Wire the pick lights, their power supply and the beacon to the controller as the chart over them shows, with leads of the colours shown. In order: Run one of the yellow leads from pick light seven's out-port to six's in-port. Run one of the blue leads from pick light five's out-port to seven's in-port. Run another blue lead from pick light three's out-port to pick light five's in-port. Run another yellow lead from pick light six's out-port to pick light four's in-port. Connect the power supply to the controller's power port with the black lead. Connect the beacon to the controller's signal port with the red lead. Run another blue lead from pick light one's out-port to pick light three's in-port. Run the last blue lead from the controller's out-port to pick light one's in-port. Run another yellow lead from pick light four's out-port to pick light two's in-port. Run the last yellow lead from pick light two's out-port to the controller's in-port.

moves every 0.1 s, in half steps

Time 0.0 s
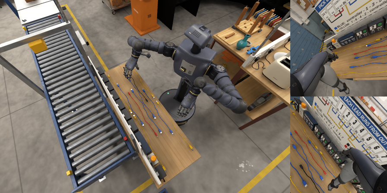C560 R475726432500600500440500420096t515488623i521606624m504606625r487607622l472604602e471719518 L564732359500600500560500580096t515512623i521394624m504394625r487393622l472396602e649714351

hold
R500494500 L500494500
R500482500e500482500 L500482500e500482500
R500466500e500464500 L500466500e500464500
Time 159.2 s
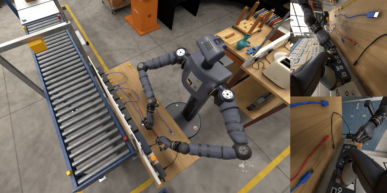C560 R496786342435565460552500415012t517528606i518566608m506543574r490540566l479539560e492737456 L520778303433569471539500408012t517472606i518434608m506456574r490461564l479461559e633716283

R488500511 L450548528500508506500
L456550514498506507500r500499501
L466550505497506506500
L473546501498506504500
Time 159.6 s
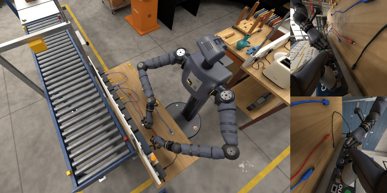C560 R494786343435564460552500415012t517528606i518566608m506543574r490540566l479539560e492737458 L509790307429566475533500406012t517472606i518434608m506456574r491460566l479461559e623726285

L480542497498504504500
L486536497e486534511
L493528498e488522508
L497520497e494514506
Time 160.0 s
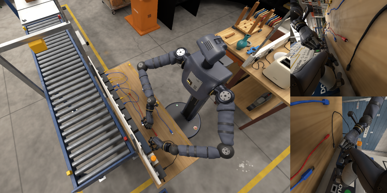C560 R494786343435564460552500415012t517528606i518566608m506543574r490540566l479539560e492737458 L506796307428564475532500405012t517472606i518434608m506456574r491460566l479461559e620734287

L500512500e497508503
Le500502500
hold
hold
hold
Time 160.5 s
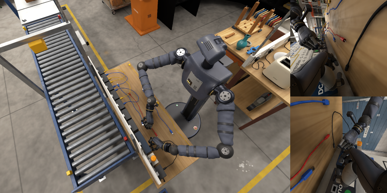C560 R494786343435564460552500415012t517528606i518566608m506543574r490540566l479539560e492737458 L506798306428564475532500405012t517472606i518434608m506456574r491460566l479461559e619735287

L496514498500498500500
L493530498500494500500
L493536498500494500500
L494532500500496500500
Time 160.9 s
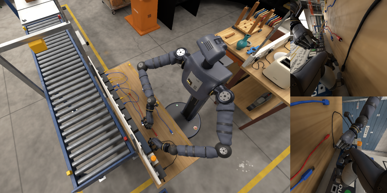C560 R494786343435564460552500415012t517528606i518566608m506543574r490540566l479539560e492737458 L505803306428564473535500406012t517472606i518434608m506456574r491460566l479461559e618738289

L497526500
L500520500
L500510500
hold
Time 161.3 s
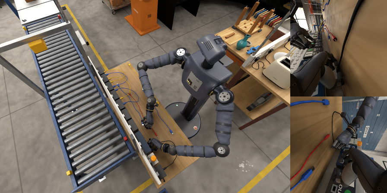C560 R494786343435564460552500415012t517528606i518566608m506543574r490540566l479539560e492737458 L504807306428564473536500407012t517472606i517434608m506456574r491460566l479461559e617742290

hold
Lt501496500i501504500
Lt501495500i501505500
hold
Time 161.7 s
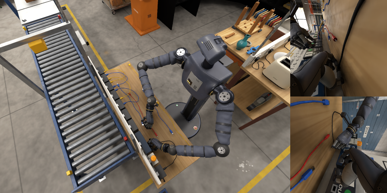C560 R494786343435564460552500415012t517528606i518566608m506543574r490540566l479539560e492737458 L504806306428564473536500407007t517469606i518437608m506456574r491460566l479461559e617742290

Li500505500
Li500505500
L501506499t500498500i500505500
Lt500498500i501505500
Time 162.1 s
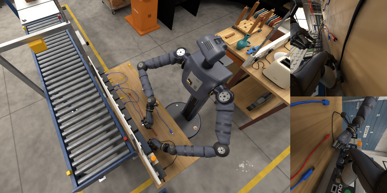C560 R494786343435564460552500415012t517528606i518566608m506543574r490540566l479539560e492737458 L504806306428564473536500407003t517467606i518440608m507456574r491460566l479461559e617742290

Lt500497500i501506499
Lt500500499i500502498
Lt501497498i501504497m500500498r500500498l500500499
Lt501494497i501507496m500500497r500500497l500500497
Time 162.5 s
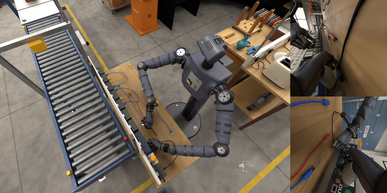C560 R494786343435564460552500415012t517528606i518566608m506543574r490540566l479539560e492737458 L504807306428564473536500407002t517466605i518441607m507456573r491460565l479461559e617742290

Lt501494497m500500497l501500497
Lt501494497i501508497m500500497r500500497
Lm500500497r500500497l501499498
Lt501493497m500500497l500500498
Lm500500497r499500497l500500498
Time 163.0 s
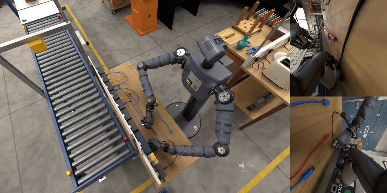C560 R494786343435564460552500415012t517528606i518566608m506543574r490540566l479539560e492737458 L504807306428564473536500407002t518466606i518442608m507456569r491460561l479460555e617742290

Lm500500497l500500498
Lm500500497r500499497l500499498
hold
L504504499m500499498l500499498
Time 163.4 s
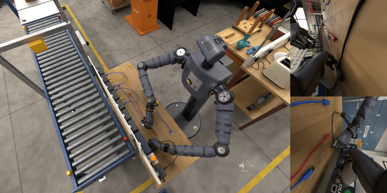C560 R494786343435564460552500415012t517528606i518566608m506543574r490540566l479539560e492737458 L504806306428564473536500407002t518466606i518442608m507456564r490459557l479459552e617742290

L510496502m500499498r499499499
L517484506500498500500e513470488
L525466509500494500500t501494497r499499499l500499499
L532452511500490500500t500496499i501505498r500498499
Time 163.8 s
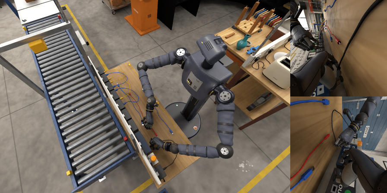C560 R494786343435564460552500415012t517528606i518566608m506543574r490540566l479539560e492737458 L509802307430564470539500408002t518466606i518442608m507455563r490458556l478458551e620736288

L535446508500486500500t500497499i501504498m500500501r500499500l500500501
L534446501500486500500
L526450489500486500500r500500501
L515460481501486499500t501495498i501505498
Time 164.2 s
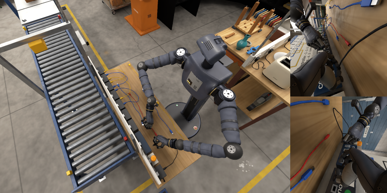C560 R494786343435564460552500415012t517528606i518566608m506543574r490540566l479539560e492737458 L515790306433564463548500412002t518466606i519442608m507455564r490457557l478459552e620714284

L499470476501488499500i501506497l501500500
L491482476i501505498m500500499r500500499l501500499
L484490480499498499500t500497498i500504498m499500500l501500500
L486498486m500500501r500500501
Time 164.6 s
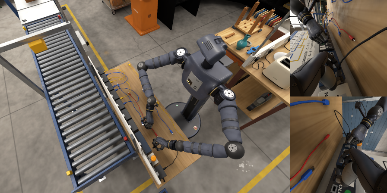C560 R494786343435564460552500415012t517528606i518566608m506543574r490540566l479539560e492737458 L513787302435565460552500415002t518466606i519442608m506455563r490458556l478459551e619708284

L490498493r500500501
L497500497l500500501
hold
hold
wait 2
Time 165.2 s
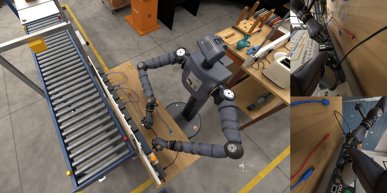C560 R494786343435564460552500415012t517528606i518566608m506543574r490540566l479539560e492737458 L512787301435565460552500415002t518466606i518442608m507455564r490458558l478459552e618708284

L499500501
hold
L499500501
hold
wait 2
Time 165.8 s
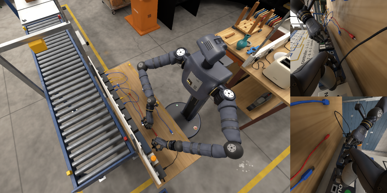C560 R494786343435564460552500415012t517528606i518566608m506543574r490540566l479539560e492737458 L512787301435565460552500415002t518466606i518442608m507455564r490458558l478459552e618708284

L497498500501502499500t501496499
L496498498501504499500i501505497l500500499
L497500497501504499500m500500499r500500499
Lt500496498
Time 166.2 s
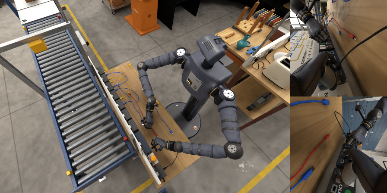C560 R494786343435564460552500415012t517528606i518566608m506543574r490540566l479539560e492737458 L511787301435566462550500413002t518466606i518443608m507455564r490458557l478459552e619712284

hold
hold
L497498500499498501500
L496498498497498503500
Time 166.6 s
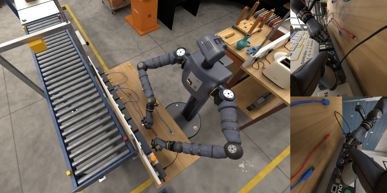C560 R494786343435564460552500415012t517528606i518566608m506543574r490540566l479539560e492737458 L511787301435565462550500414002t518466606i518442608m507455563r490458557l478459551e619711284

L496498498
L494500497
L492500494
L492500494
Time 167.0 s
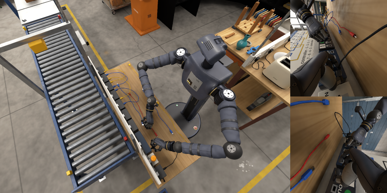C560 R494786343435564460552500415012t517528606i518566608m506543574r490540566l479539560e492737458 L510787300434564461551500414002t518466606i518443608m507455563r490458557l478459551e618712284

Lt500495498m500500499r500499499
Lt500494497i501506497
L494500497t500493497i501507497
Lt500492496i501508496
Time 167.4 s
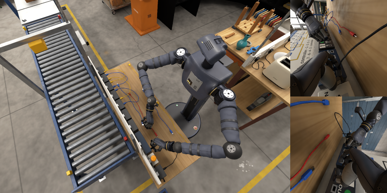C560 R494786343435564460552500415012t517528606i518566608m506543574r490540566l479539560e492737458 L509787300434565461551500414002t518466606i518442608m507455563r490457556l478459551e618712284

Lt501491496
Lt501487493i503512493m500500501
L492500494t502479488i504519487r500500501
L487500493t502476485i503522484
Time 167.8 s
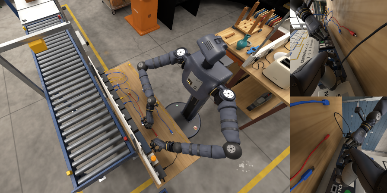C560 R494786343435564460552500415012t517528606i518566608m506543574r490540566l479539560e492737458 L509787299434565461551500414001t518466606i524444608m507455563r490457556l478459551e618713284

L485498493r499500500
L482496490t504475484i503523483m500500499
L479494487r500500499
L479496484
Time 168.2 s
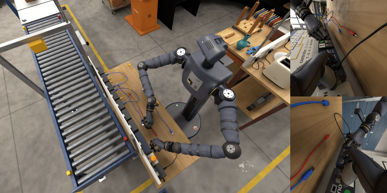C560 R495785343435564460552500415012t517528606i518566608m506543574r490540566l479539560e492737458 L508787299434565462550500414002t519466607i519443608m507455563r490457556l478459551e617715284

L479496484
L483498485
hold
hold
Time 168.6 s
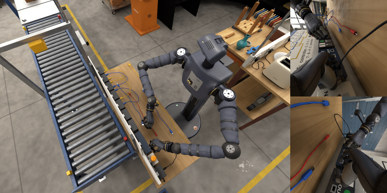C560 R495785343435564460552500415012t517528606i518566608m506543574r490540566l479539560e492737458 L507787299434565462550500413002t520466607i519443608m507455563r490457556l478459551e617716284

L492500494
L500500500500500500500
L503500503
L504500504500500500500
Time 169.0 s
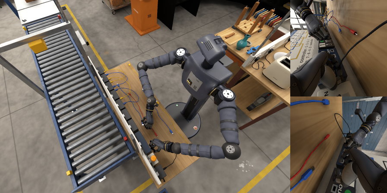C560 R494786343435564460552500415012t517528606i518566608m506543574r490540566l479539560e492737458 L507787299434565462550500413002t520466607i519443608m507455563r490457556l478459551e618714284

hold
Lt501478485i505519485l500499499
Lt500479486i504519486
Lt501477484i505521484
Lt501481488i504517488
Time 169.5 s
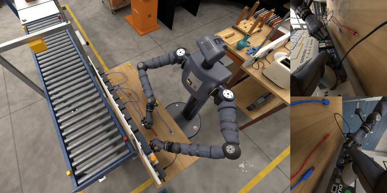C560 R494786343435564460552500415012t517528606i518566608m506543574r490540566l479539560e492737458 L508787299434565462550500413002t520466607i518443609m507455563r490457556l478458550e618714284

Lt500493497i501506497
Lt500501500i500499500
Lt500502500i500498500
Lt500504500i499496500
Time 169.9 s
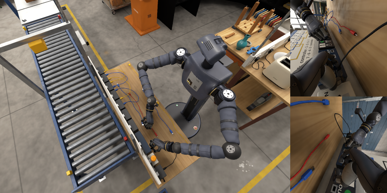C560 R494786343435564460552500415012t517528606i518566608m506543574r490540566l479539560e492737458 L508787300434565462550500413005t519468608i518442609m507455563r490457556l478458550e618714284

Lt501505501i500496500
Lt499505499i499494499m500501505r500502504l500500503
Lt499501499i500496499m500501506r500501504l500502503
Lt498498498m500500507r500502507l501502504
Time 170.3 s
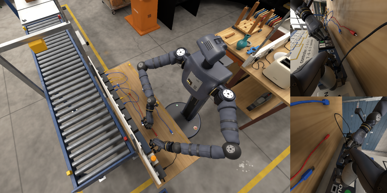C560 R494786343435564460552500415012t517528606i518566608m506543574r490540566l479539560e492737458 L508787300434565462550500413011t519472607i518436608m507456568r490458559l477459553e618714284

Lm500500506l501502506
R501498501 L501496501t499499500m500500505r500500503
R508488506 L510488504r500500502l501501504
R515474510 L520476512m499500502r500500502
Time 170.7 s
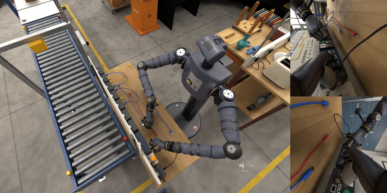C560 R495784344435564460552500415012t517528606i518566608m506543574r490540566l479539560e492737458 L509785300434565462550500413010t518471607i518436608m507456573r490459564l479461559e618712284

R524462516 L532464522
R529454519 L542454527t500502500i500498500m500500501r500500501
R529454519 L549452531e525428506
R528458518 L552456531
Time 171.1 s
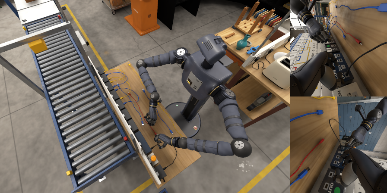C560 R501775348435564460552500415012t517528606i518566608m506543574r490540566l479539560e491733460 L519775306434565462550500413012t517472607i518434608m506456574r490459565l479461560e622697284

R524464513 L545464527e535460505
R520470512 L538468522e541486502
R515476510 L533476521e548500498
R514478509 L524484516501502501500e533504499
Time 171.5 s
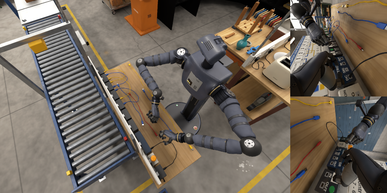C560 R505769350435564460552500415012t517528606i518566608m506543574r490540566l479539560e490730462 L526770311434565462550500413012t517472607i518434608m506456574r490459565l479461560e631692285

R511484506 Le516502499
L501500501500500500500
R500498500
hold
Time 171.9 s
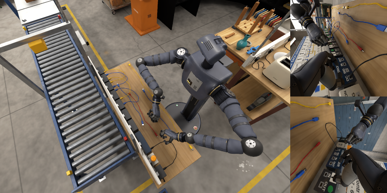C560 R506767351435564460552500415012t517528606i518566608m506543574r490540566l479539560e490729462 L527769312434564462550501413012t517472607i518434608m506456574r490459565l479461560e632692285

hold
L500498500
R500500500 B498500500
B489500500
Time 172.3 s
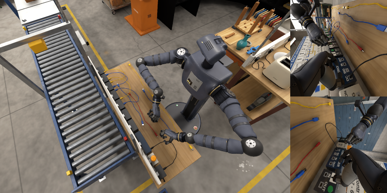C560 R507767351435564460552500415012t517528606i518566608m506543574r490540566l479539560e490729462 L528769312434565462550501413012t517472607i518434608m506456574r490459565l479461560e633692285

B474500500
B460500500
B453500500
B454500499
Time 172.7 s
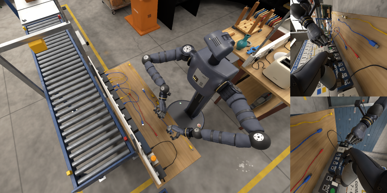C560 R522767360435564460552500415012t517528606i518566608m506543574r490540566l479539560e503729470 L543768321433564462550501413012t517472607i518434608m506456574r490459565l479461560e645692293

B464500499
B480500500
hold
hold
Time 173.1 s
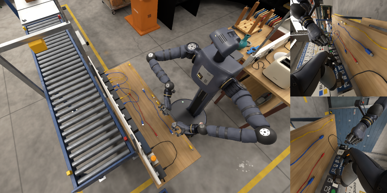C560 R528767364435564460552500415012t517528606i518566608m506543574r490540566l479539560e512729475 L549769325433564462550500413012t517472607i518434608m506456574r490459565l479461560e654692299

hold
hold
hold
hold
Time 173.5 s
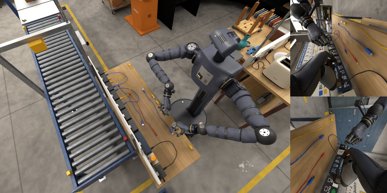C560 R528767364435564460552500415012t517528606i518566608m506543574r490540566l479539560e511729475 L549768325433564462550500413012t517472607i518434608m506456574r490459565l479461560e654692298

hold
hold
hold
R500498503500502500500 L501498501500500503500
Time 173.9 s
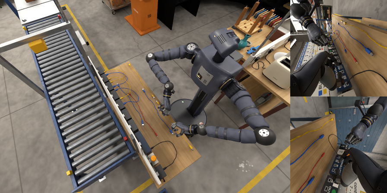C560 R528767364435564460552500415012t517528606i518566608m506543574r490540566l479539560e511729475 L549769325433564462550501413012t517472607i518434608m506456574r490459565l479461560e654692298

R494496508500516500500 L498500504500500511500
R485494517500530500500 L493506504500500520500
R472494529500538500500 L486510502499492525500
R458496543500540500500 L480510502498482527500
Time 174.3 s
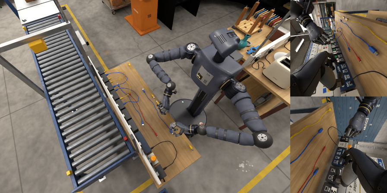C560 R524766368429564473535500406012t517528606i518566608m506543574r490540566l479539560e512732474 L547769325427555460551507414012t517472607i518434608m506456574r490459565l479461560e658704297

R446496557500538500500 L473510509496478528500
R437496568500538500500 L467510515494478528500
R430498575501538501500e500492547 L464514515492476524500
R429498576501538501500e502488548 L460516513494474520500
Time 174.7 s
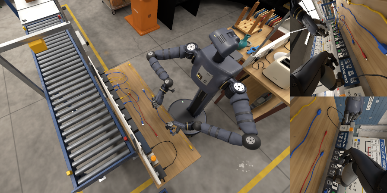C560 R509765385424564497504500400012t517528606i518566608m506543574r490540566l479539560e513732483 L539772327427538444565515426012t517472607i518434608m506456574r490459565l479461560e650716296

R427498575500538500500e504490551 L460518513494470514500
R427500577500538500500e507492548 L462520512493466510500
R429502576501538501500 L462520512496464504500
R435504571501536501500 L463520513500464500500
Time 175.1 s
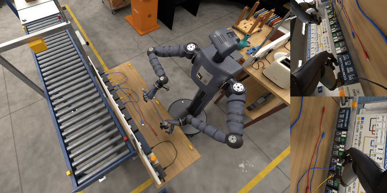C560 R493765402426564518476500403012t517528606i518566608m506543574r490540566l479539560e514730493 L531776329441532426581517444012t517472607i518434608m506456574r490459565l479461560e631724300

R442504561500534500500 L466520510503462497500
R448502552500532500500 L470520509503462494500
R456502544500528500500 L473518509506464494500e438544539
R462504539500526500500 L473516509510464493500e472588543
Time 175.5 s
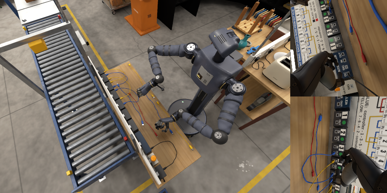C560 R483766414432565534454499411012t517528606i518566608m506543574r490540566l479539560e515730498 L525780330465537414594516469012t517472607i518434608m506456574r490459565l479461560e615732307

R467504535501526501500 L479516507512464492500e494616552
R471504528501526501500 L483518502512464492500e494608561
R475506523500524500500 L483516500512466492500e483584563
R477508522500522500500 L484516501513466493500e474564563
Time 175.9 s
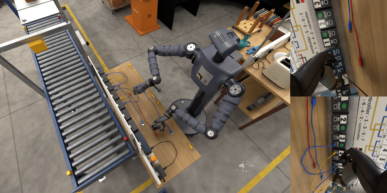C560 R477767421440565547438500421012t517528606i518566608m506543574r490540566l479539560e515731498 L522784331492547412599511496012t517472607i518434608m506456574r490459565l479461560e613754320

R480508519500522500500 L486516502514466495500e470548562
R481506515500522500500 L486514502514466495500e466534560
R486506511501522501500 L487514501514466495500e466524557
R487508510501522501500 L489516500516466496500e466518554
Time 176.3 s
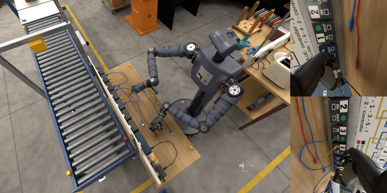C560 R473769424448564556426500433012t517528606i518566608m506543574r490540566l479539560e515732494 L520788331516557419597506523012t517472607i518434608m506456574r490459565l479461560e606762333

R490510510500522500500 L490518498516466496500e466512552
R491512508500524500500 L492518500514468498500e468506547
R491514505500522500500 L492520500511470500500e473508547
R494518503500520500500 L496524498507476499500e480512549
